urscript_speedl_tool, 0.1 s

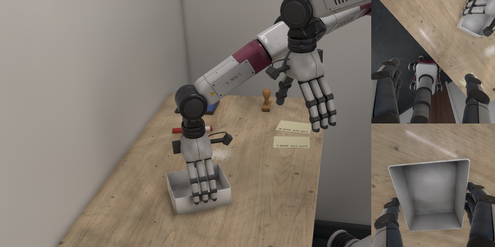R -36 741 1084, 0 100 0, 20 0 -98, 126, tips 0 -78 144, 23 71 146, 0 71 146, -23 71 146. L 213 512 1001, 0 100 0, -48 0 88, 126, tips 0 76 145, 23 -74 147, 0 -74 147, -23 -74 147. Camera 1651, -4 46 89, 100 10 0

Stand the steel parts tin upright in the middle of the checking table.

speedl(in_tool([0.000, 0.000, 0.000, 0.00, 0.00, 0.00]), a=5) # right
rq_move(0) # right
set_thumb([0.000, 0.000, 0.000]) # right
set_index([0.000, 0.019, -0.010]) # right
set_middle([0.000, 0.019, -0.010]) # right
set_ring([0.000, 0.019, -0.010]) # right
speedl(in_tool([0.000, 0.000, 0.000, 0.00, 0.00, 0.00]), a=5) # left
rq_move(0) # left
set_thumb([0.000, 0.000, 0.000]) # left
set_index([0.000, 0.000, 0.000]) # left
set_middle([0.000, 0.000, 0.000]) # left
set_ring([0.000, 0.000, 0.000]) # left
